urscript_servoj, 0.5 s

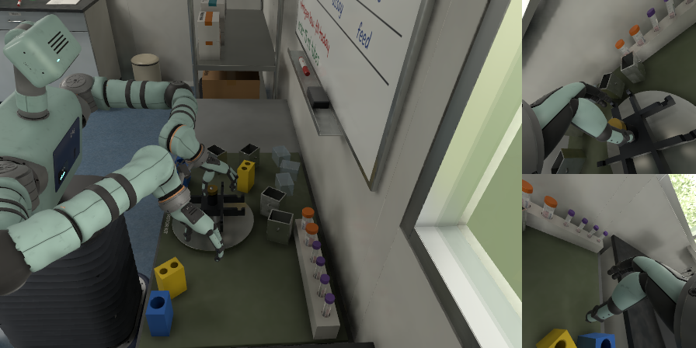R joints 105 89 -78 124 -144 108 -121, 514 -311 201, 0 1 -100, 82 -57 0, 73, tips 12 -4 105, 17 82 106, 4 82 105. L joints 103 23 -69 92 100 -129 146, 540 -59 148, 0 0 -100, -96 -26 0, 64, tips 19 0 104, 18 -77 105, 3 -77 105. Torso joints 155. Base. Camera 582 -836 801, 7 79 -61, 100 -6 4
servoj([1.8339, 1.5614, -1.3540, 2.1557, -2.5137, 1.8813, -2.1168]) # right
rq_move(23) # right
set_thumb([0.012, -0.004, 0.105]) # right
set_index([0.017, 0.082, 0.106]) # right
set_middle([0.004, 0.082, 0.105]) # right
servoj([1.8021, 0.4082, -1.1956, 1.6010, 1.7435, -2.2475, 2.5395]) # left
rq_move(54) # left
set_thumb([0.019, 0.000, 0.104]) # left
set_index([0.018, -0.077, 0.105]) # left
set_middle([0.003, -0.077, 0.105]) # left
set_torso([0.155])
set_base([0.000, 0.000, 0.0000])

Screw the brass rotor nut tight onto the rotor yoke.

servoj([1.8305, 1.5625, -1.3542, 2.1532, -2.5122, 1.8759, -2.1168]) # right
rq_move(22) # right
servoj([1.8280, 0.4781, -1.2337, 1.7306, 1.8244, -2.2685, 2.6376]) # left
rq_move(58) # left
set_thumb([0.013, -0.001, 0.104]) # left
set_middle([0.004, -0.076, 0.105]) # left
